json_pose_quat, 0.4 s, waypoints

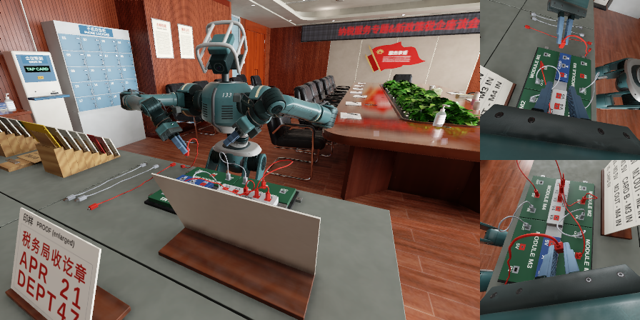R 442 51 204, -8 63 -77, 93 32 17, 15. L 431 249 268, 0 -73 -69, -100 0 0, 30. Base. Camera 1094 631 512, -82 -42 -38, -46 89 -1
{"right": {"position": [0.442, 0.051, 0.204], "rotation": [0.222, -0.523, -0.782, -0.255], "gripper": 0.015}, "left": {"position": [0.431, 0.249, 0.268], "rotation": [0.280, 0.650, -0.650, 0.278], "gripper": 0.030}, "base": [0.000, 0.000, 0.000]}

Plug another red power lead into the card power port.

{"right": {"position": [0.410, 0.089, 0.155], "rotation": [0.304, -0.559, -0.735, -0.237], "gripper": 0.000}}
